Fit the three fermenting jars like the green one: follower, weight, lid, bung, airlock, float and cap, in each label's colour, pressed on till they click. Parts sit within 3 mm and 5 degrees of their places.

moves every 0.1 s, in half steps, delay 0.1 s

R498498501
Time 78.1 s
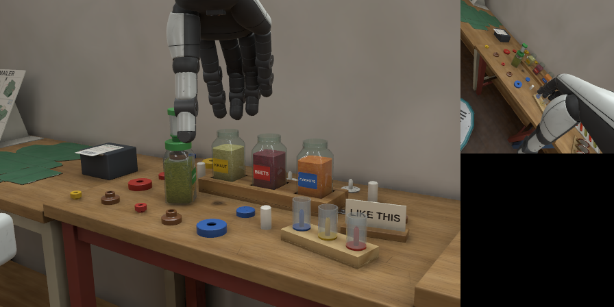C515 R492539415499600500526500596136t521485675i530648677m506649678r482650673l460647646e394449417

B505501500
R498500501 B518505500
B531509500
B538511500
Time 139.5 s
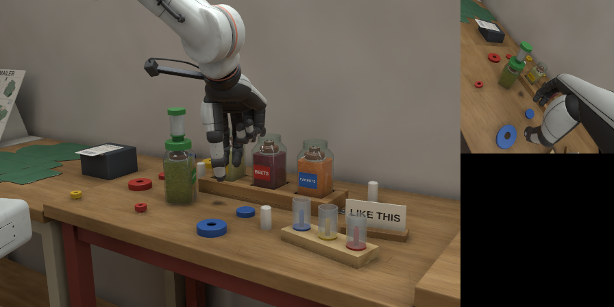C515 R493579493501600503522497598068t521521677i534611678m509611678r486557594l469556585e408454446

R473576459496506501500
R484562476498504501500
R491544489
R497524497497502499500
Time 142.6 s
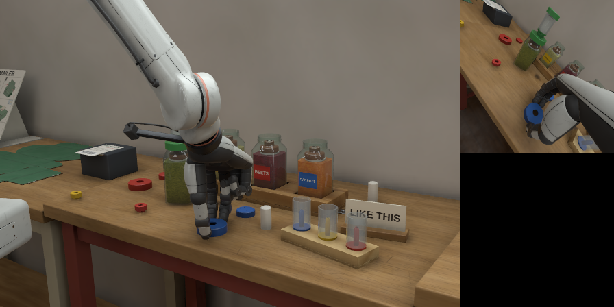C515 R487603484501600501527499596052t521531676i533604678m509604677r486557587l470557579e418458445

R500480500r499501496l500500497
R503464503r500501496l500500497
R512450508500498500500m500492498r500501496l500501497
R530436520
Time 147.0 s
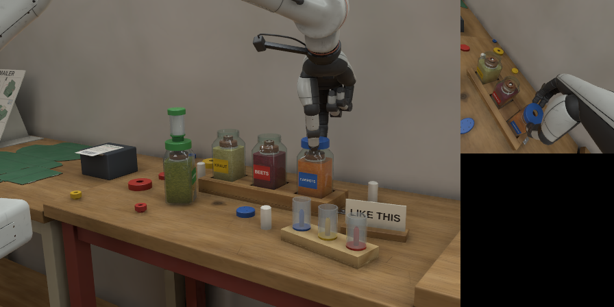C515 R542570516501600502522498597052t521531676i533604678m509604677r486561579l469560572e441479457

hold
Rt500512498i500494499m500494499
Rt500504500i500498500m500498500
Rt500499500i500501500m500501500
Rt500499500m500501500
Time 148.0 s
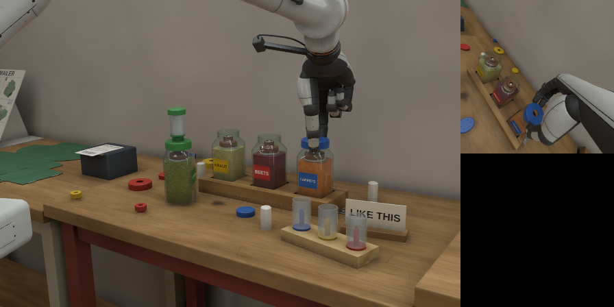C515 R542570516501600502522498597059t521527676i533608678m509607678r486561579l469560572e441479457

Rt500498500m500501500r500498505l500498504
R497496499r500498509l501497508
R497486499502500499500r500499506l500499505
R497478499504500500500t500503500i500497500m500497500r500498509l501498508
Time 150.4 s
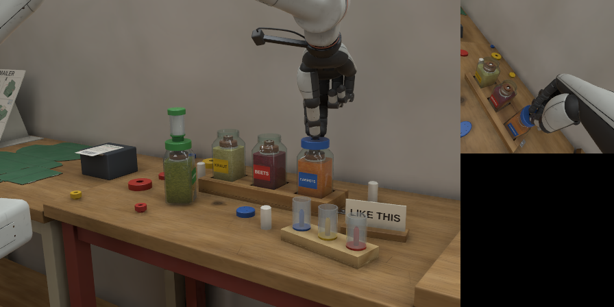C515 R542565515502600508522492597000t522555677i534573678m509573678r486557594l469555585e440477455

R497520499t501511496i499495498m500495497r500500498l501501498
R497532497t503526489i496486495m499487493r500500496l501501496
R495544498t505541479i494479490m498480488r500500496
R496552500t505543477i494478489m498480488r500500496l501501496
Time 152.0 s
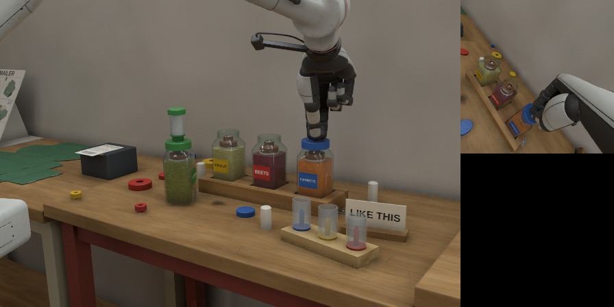C515 R541566514502600509522491597000t521562674i530573678m508569676r486560580l469560572e440477455

R499500507500500500500
R499490507
R497480503t506539479m499482489
R497478499t504526487i499484492m500491493r500499502l501499502
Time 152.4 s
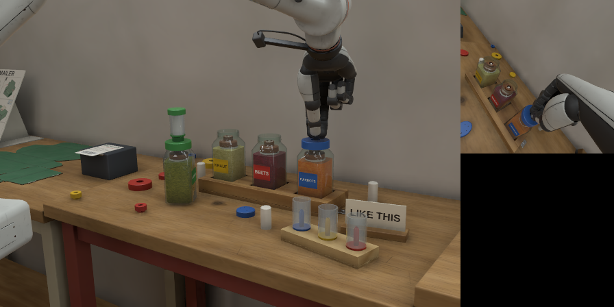C515 R542565516502600508522491597000t521562674i530573678m508569676r486561579l469560572e440477455

R497486499t502500498i503506500m501508499r500499506l501497507
Rt500482502i503516501m501518501r500495510l502495509
R497498499t500479503i502516502m500520503r500497511l501497509
Ri501512500
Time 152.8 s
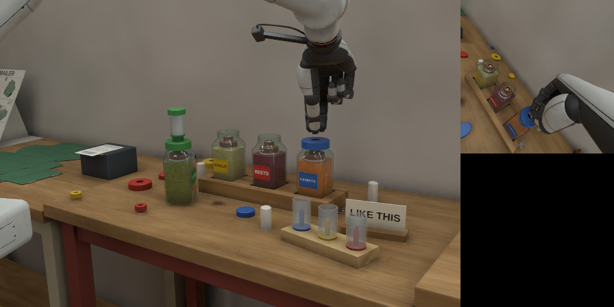C515 R542563515502600508522491597006t522555674i533583678m509581676r486557587l470555580e440476455

Rm500506501r500500503
Rr500500502l500500502
R496494500500502500500
R481476506500512500500t500494500i500506500m500506500
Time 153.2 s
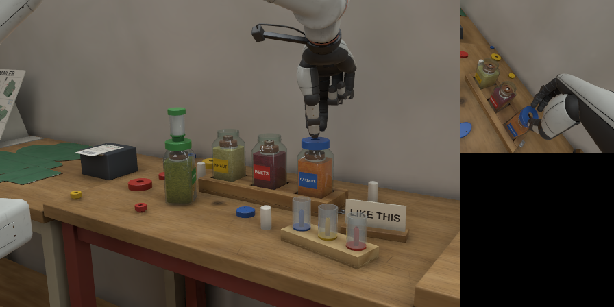C515 R542563515502600508522491597028t522542677i533591678m509591678r486557593l470555584e439476455

R461456516500524500500t500489500i500512500m500511500
R437450525500530500500t500484500i500516500m500516500
R418452533498534501500t500485500i500515500m500515500
R409458537498534501500
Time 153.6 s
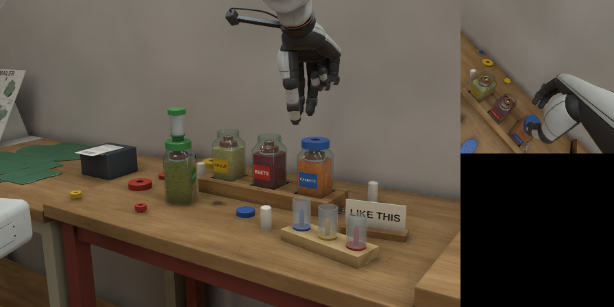C515 R532555519503600508540492591054t522529677i533604678m509604678r486557594l470555585e428466455

R407462537499532503500
R405468538499530503500
R407474537498528501500
R409478537499526503500
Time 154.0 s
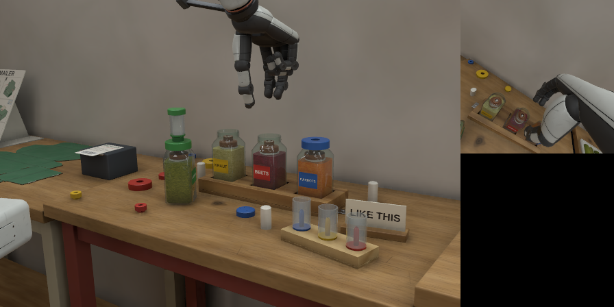C515 R512547528504600506562493578068t521522677i533611678m509611678r486557594l470555585e406454454

R417482535499524503500
R423488533499524503500
R426492530499522503500
R426496530499522503500
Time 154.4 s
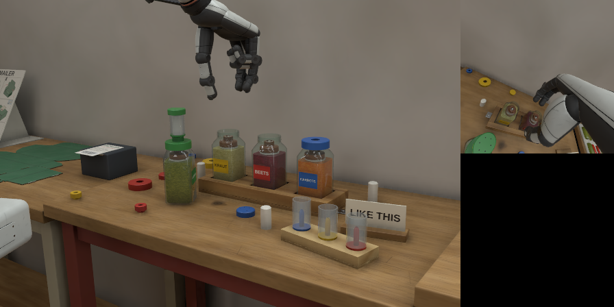C515 R494544535504600505576494565068t522522677i533611678m509611678r486557594l470555585e390449451

R428500531499522503500
R428504531499524503500
R426506530499524503500
R422514531499524503500
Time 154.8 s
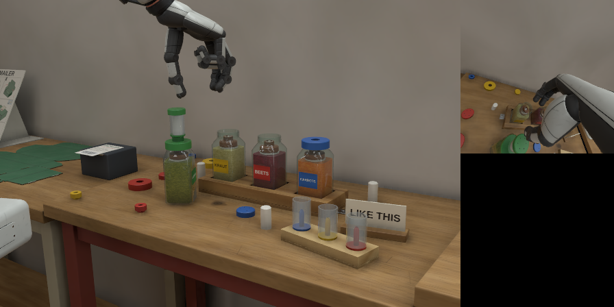C515 R478544542504600503586495551068t522522677i533611678m509611678r486557594l470555585e382448448

R419522535499526503500
R415536536499528503500
R415546536500528504500
R421562534500528504500
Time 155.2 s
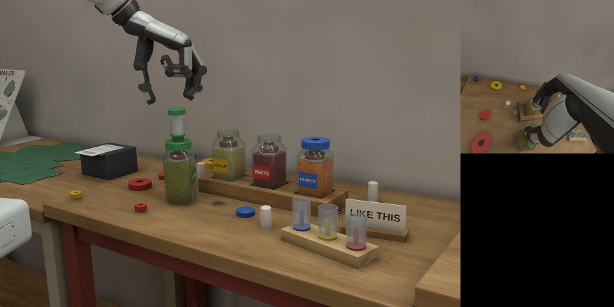C515 R460550549504600502594495533068t522522677i533611678m509611678r486557594l470555585e380448448

R430570530499526503500
R441580526499524503500
R453588521500520504500
R461596516500518504500
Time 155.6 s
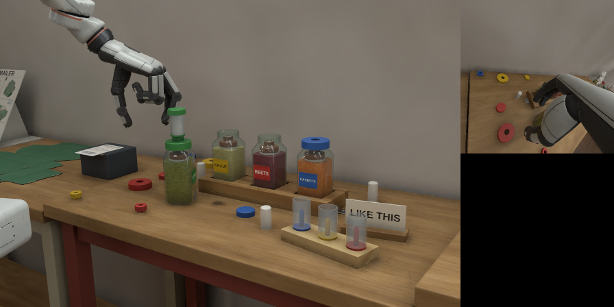C515 R446566556504600501599496513068t522522677i533611678m509611678r486557594l470555585e382449459

R470598512501516502500
R480598508501512502500
R489594504501510502500
R494576502501506502500
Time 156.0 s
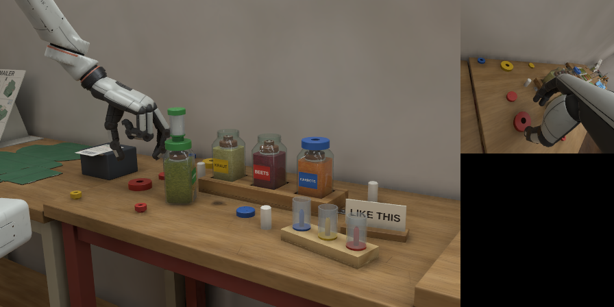C515 R440588558503600500600497502068t522522677i533611678m509611678r486557594l470555585e384455475

R497554499501504502500
R499524498
hold
hold
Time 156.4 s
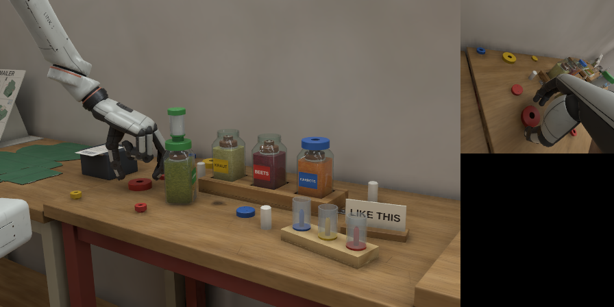C515 R439598559502600500600498499068t522522677i533611678m509611678r486557594l470555585e386459484

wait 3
R501500497
R503500497
hold
hold
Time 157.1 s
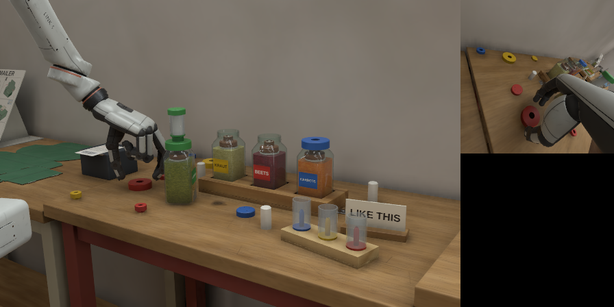C515 R439598559502600500600498499068t522522677i533611678m509611678r486557594l470555585e387459484

hold
R500512500
R502524499
R502526499
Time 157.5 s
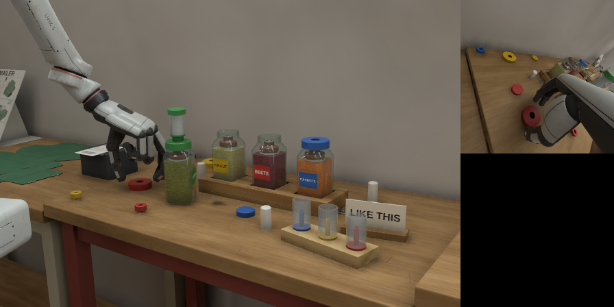C515 R439600559502600500600498499068t522522677i533611678m509611678r486557594l470555585e387460485

R500516500
R499508498
hold
hold
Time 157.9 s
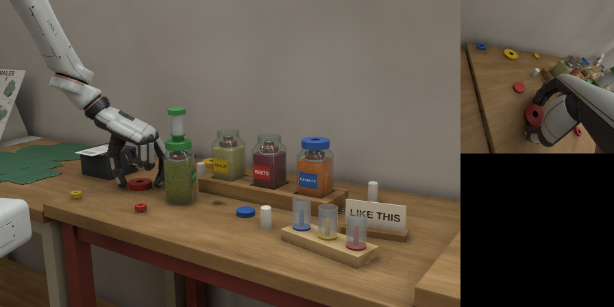C515 R440603559501600500600499499068t521522677i533611678m509611678r486557594l470555585e388461487

Rt500504500i500498500m500497500
R499502498499500498500t500506500i500492500m500492500
Ri500489500m500489500
Ri500495500m500495500
Rt500505500i500496500m500496500
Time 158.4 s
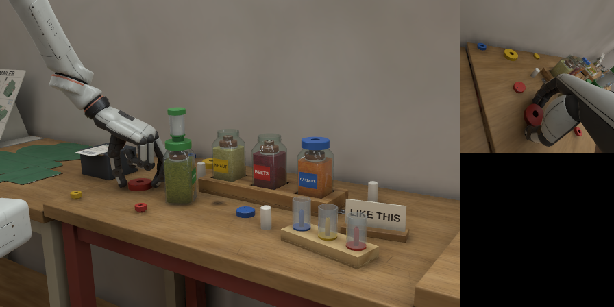C515 R439603559501600500600499500059t521524677i533604678m509604678r486557594l470555585e388461487

hold
Rt500505500
Rt500502500i501500500
Rt501509499i500497500m500497499r500501498l501501498
Rt501516498i499494499m500494498r500500496l501501496
R500502496t502520496i499492498m500492497r500500496
R500494496r500500496l501501496
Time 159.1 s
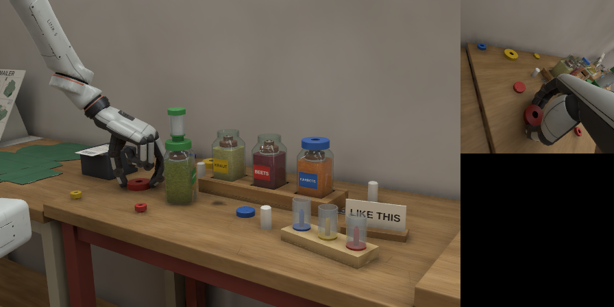C515 R439603559501600500600499500052t521526677i533600678m509600678r486557591l470556582e388461487

R500482496t501519497i499491498m500491498r500500496l501501496
R501462497499498498500m500490498r500500496
R501442497500494500500r500501496l500501497
R505422496500490500500r500501496l500501497
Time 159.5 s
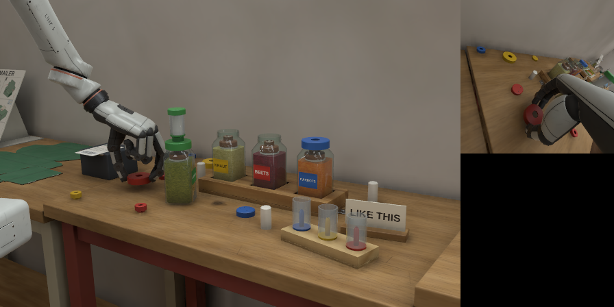C515 R440597559502600500600498501051t522527677i534600678m509600678r486557586l470557578e387460485

R510406494500488500500
R519398493500484500500r499501496l500501497
R523400488500480500500
R533402487500476500500
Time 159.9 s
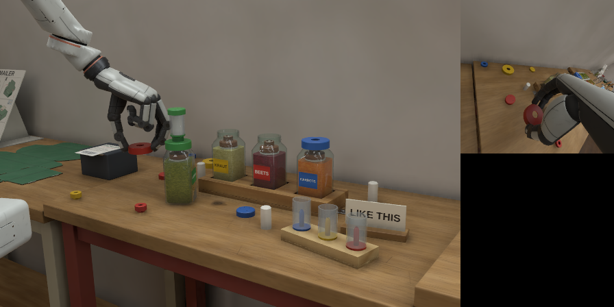C515 R443577558502600500599498512051t522527677i534599678m509600678r486558582l470558574e384453470

R543408485500472500500t500519497r500502498l500501498
R553414481500468500500
R558426479499466498500
R564438476499466498500
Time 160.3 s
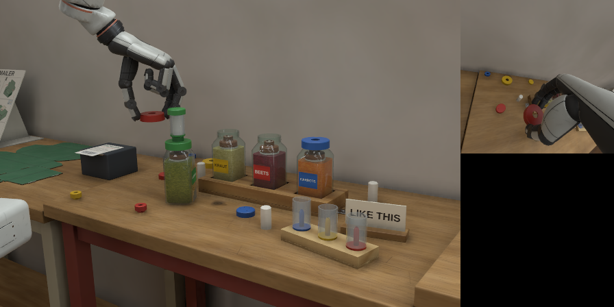C515 R453558554501600501594498534051t521527677i534599678m509600678r486560579l469560572e382449455

R566450476500466500500
R562464477500468500500
R557474481499470498500
R555482480499472498500
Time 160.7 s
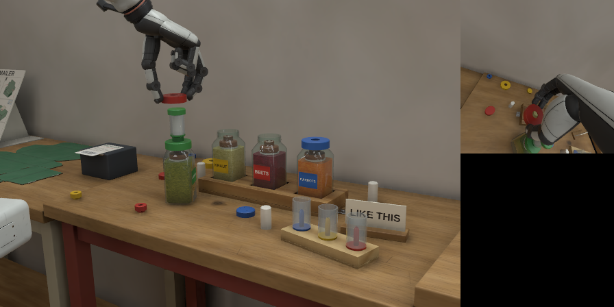C515 R466548550501600501583499556051t521527677i534599678m509600678r486560579l469560572e382448449

R555486480499472498500
R555490480501472497500
R555494480502474499500
R556498479500472500500
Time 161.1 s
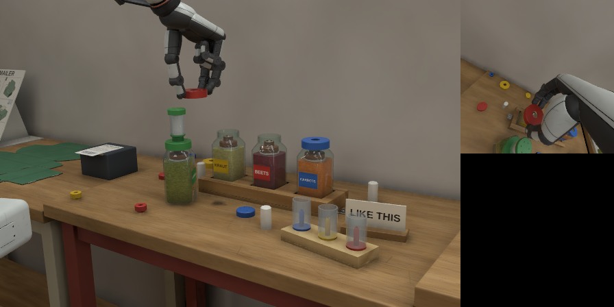C515 R479545546501600501569498573051t521527677i534599678m509600678r486560579l469560572e385448451

R559502481500470500500
R563506479501468497500
R566510478501466497500
R568514477500464500500
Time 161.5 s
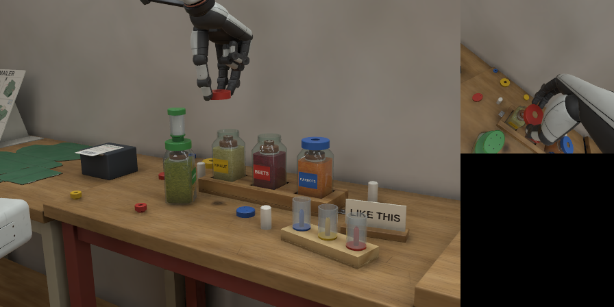C515 R492546542501600501549498587051t521527677i534599678m509600678r486560579l469560572e395450455

R566520478500464500500
R564526476500464500500
R560530478500466500500
R556532479500466500500
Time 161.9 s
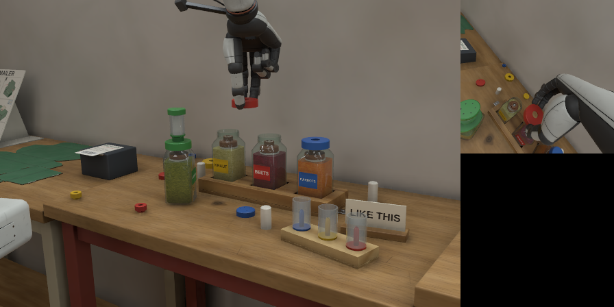C515 R507551537500600501524499597051t521527677i534599678m509600678r486560579l469560572e412457459

R551538482499466498500
R543546485501466497500
R530546490502472499500
R513538495500482500500
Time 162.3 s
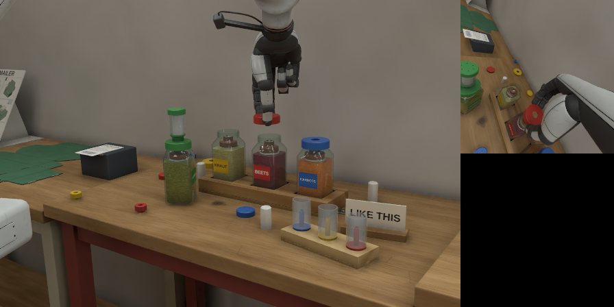C515 R518561534500600502498498600051t521527677i534599678m509600678r486560579l469560572e429468462

R501524497
hold
hold
hold
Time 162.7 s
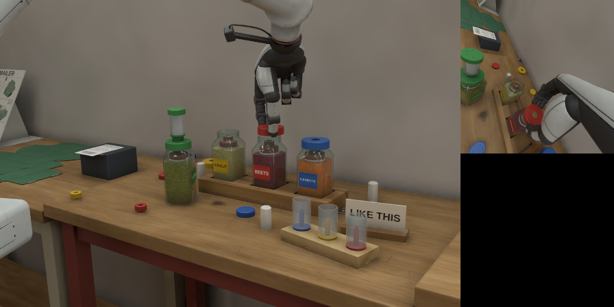C515 R519565533500600502492498600051t521527677i534599678m509600678r486560579l469560572e434473464

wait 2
R497498499500498500500
R496498500
hold
R496496500
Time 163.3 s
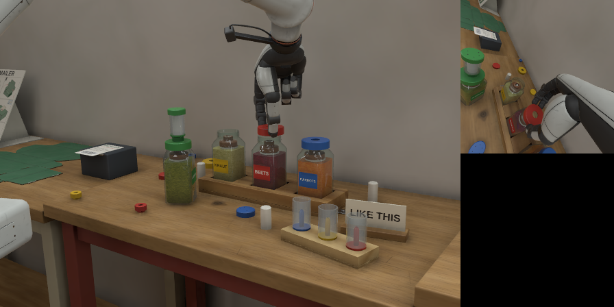C515 R519565533500600502492498600051t521527677i534599678m509600678r486560579l469560572e434473464

hold
hold
R494500496509500501500
R493500494517500500500
R496502491517500500500
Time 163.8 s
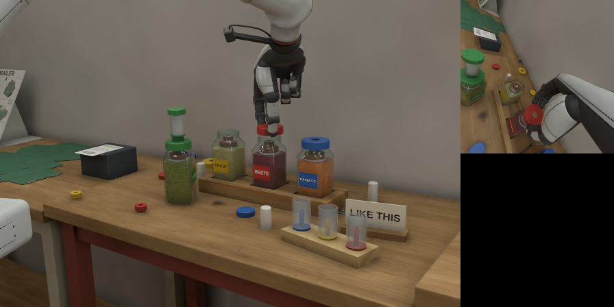C515 R518565534500600504492496600051t521527677i534599678m509600678r486560579l469560572e434473463

R498502494513500501500
R497502499
R495500504
R496502506491500499500
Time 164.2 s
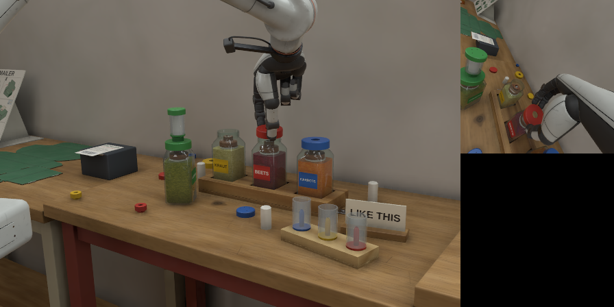C515 R518566533499599514492486599051t521527677i534599678m509600678r486560579l469560572e434472461

R496506506484500498500
R498510505484500498500
R499514503487500499500
R498510501
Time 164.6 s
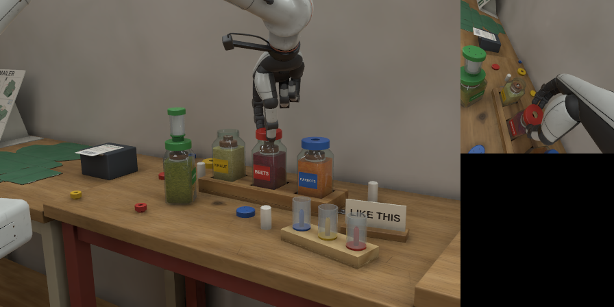C515 R518568534500600505492495600051t521527677i534599678m509600678r486560579l469560572e434473463

hold
hold
Rt501509499i500496500m500495499
Rt501500500i500499500m500499500
